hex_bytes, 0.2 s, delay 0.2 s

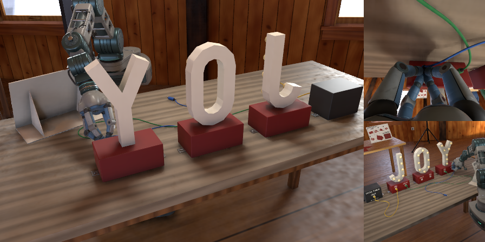R -259 540 910, 32 75 -57, 87 -47 -13, 4, tips 0 -17 155, 14 0 155, 0 7 159, -10 0 160. Base. Camera 599, -1 47 88, 100 3 0

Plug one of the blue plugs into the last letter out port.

7EE81380B800800800FFF800800800800800800800800800800800800800800800
